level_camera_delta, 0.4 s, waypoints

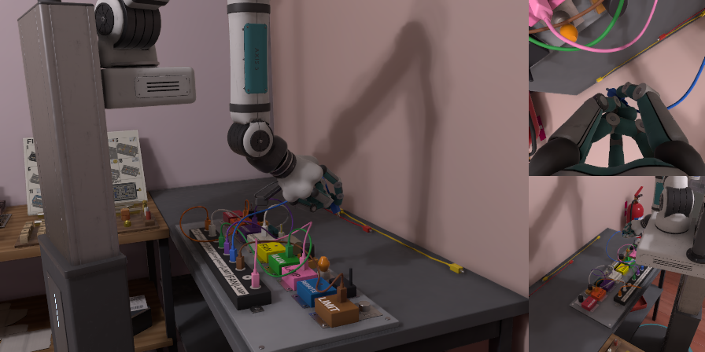R 133 269 1023, 65 64 41, 56 -77 30, 15, tips 0 11 131, 13 -5 146, -14 -19 85, -8 9 145, 15 8 111. Base. Camera 445, -1 19 98, 100 4 0

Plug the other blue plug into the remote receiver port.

R483514415533548514497t500507492i491505494m501502508r509493494l505499492 B500500500
